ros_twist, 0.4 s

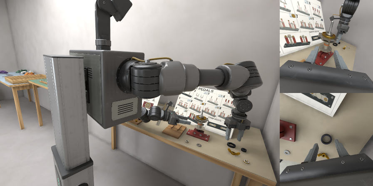R 632 -416 52, 0 0 -100, 70 -71 0, 54. L 517 -184 101, 72 -67 -17, -68 -73 0, 50. Base. Camera -235 -571 488, 64 72 -27, 76 -65 5

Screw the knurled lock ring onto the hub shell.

right_twist: {linear: {x: 0.003, y: 0.001, z: -0.076}, angular: {x: 0.00, y: 0.00, z: 0.00}}
right_gripper: {position: 0.054}
left_twist: {linear: {x: 0.000, y: 0.000, z: 0.000}, angular: {x: 0.00, y: 0.00, z: 0.00}}
left_gripper: {position: 0.050}
cmd_vel: {linear: {x: 0.000, y: 0.000}, angular: {z: 0.000}}
